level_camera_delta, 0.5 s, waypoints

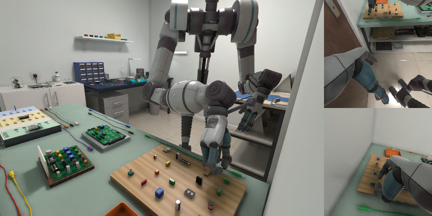R 188 328 411, 22 94 -26, -74 -1 -67, 3, tips 24 42 133, 27 76 135, 9 54 93. L 448 326 838, -22 88 42, 33 -34 88, 119, tips 21 14 152, 30 -130 154, 6 -130 154. Base. Camera 376, 1 31 95, 100 -2 0

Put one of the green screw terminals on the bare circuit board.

R511514484500500500501t500500500i501501501m500500500 L500500500t500500500i500500500m500500500 B500500500
